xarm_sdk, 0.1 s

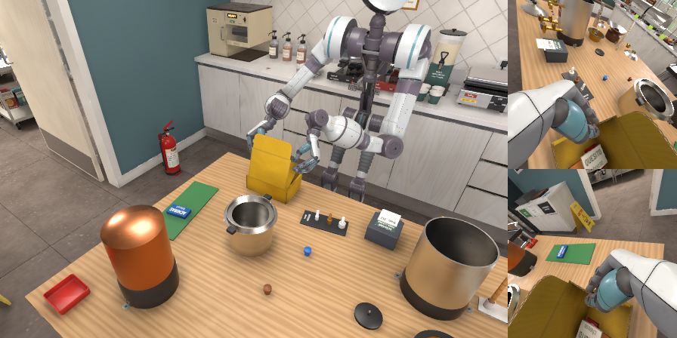R 699 -267 181, 63 49 -61, 30 -87 -39, 3, tips 21 43 154, 30 66 154, 6 68 154. L 692 -54 180, 65 -45 -61, -26 -89 37, 3, tips 20 -43 154, 29 -64 155, 6 -69 155. Base. Camera 1755 476 1000, -66 -48 -58, -58 81 0
right.set_servo_cartesian([698.5, -266.8, 180.8, -147.3, -44.0, -4.9])
right.set_gripper_position(22)
right.move_thumb(21.5, 43.2, 153.9)
right.move_index(29.6, 65.6, 153.9)
right.move_middle(6.1, 67.9, 154.0)
left.set_servo_cartesian([691.7, -53.7, 179.5, 148.5, -44.4, 6.8])
left.set_gripper_position(19)
left.move_thumb(20.1, -43.1, 153.9)
left.move_index(28.7, -63.6, 154.6)
left.move_middle(6.0, -68.7, 154.5)
base.move(0.0, 0.0, 0.0)

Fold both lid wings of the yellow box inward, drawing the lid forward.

right.set_servo_cartesian([687.7, -259.9, 167.9, -140.8, -51.0, -9.6])
right.set_gripper_position(0)
right.move_thumb(24.4, 68.7, 144.6)
right.move_index(29.1, 53.2, 148.9)
right.move_middle(6.5, 60.4, 151.5)
left.set_servo_cartesian([680.4, -60.7, 166.9, 143.8, -51.1, 11.4])
left.set_gripper_position(0)
left.move_thumb(24.9, -69.7, 144.5)
left.move_index(28.7, -51.6, 149.7)
left.move_middle(6.6, -59.5, 150.9)
base.move(0.0, 0.1, 0.0)
